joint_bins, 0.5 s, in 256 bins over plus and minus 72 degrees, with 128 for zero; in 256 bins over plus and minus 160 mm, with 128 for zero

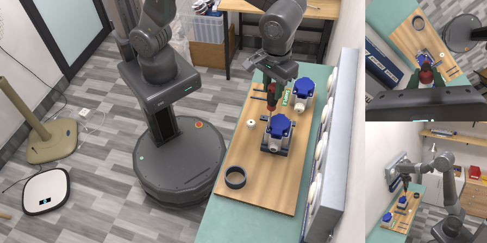R joints -23 31 77 0 71 109, 552 139 1091, 0 0 -100, -100 -8 0, 31. Torso joints 502. Base. Camera 1000 -320 1750, -60 23 -77, 52 84 -15

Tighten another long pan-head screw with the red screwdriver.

128 127 127 127 130 188 0 128 128 128 128
